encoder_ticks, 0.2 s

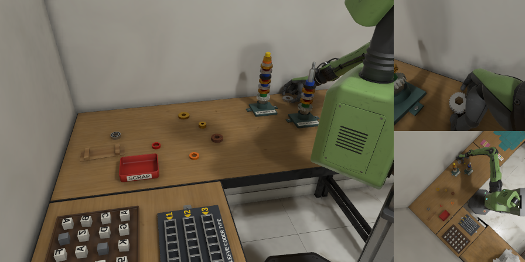R joints -42 94 77 16 138, 460 -553 13, 28 47 -84, 86 -52 -1, 41, tips 15 9 116, 15 85 118, 6 44 74, -10 41 66. Torso joints 568. Base. Camera -52 700 704, 54 -63 -56, -76 -64 -2
1566,3115,2926,2233,3615,41,15,9,116,15,85,118,6,44,74,-10,41,66,568,0,0,2048

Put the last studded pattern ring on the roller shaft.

1566,3110,2940,2204,3624,41,15,8,116,15,85,118,6,43,74,-10,41,66,568,0,0,2048
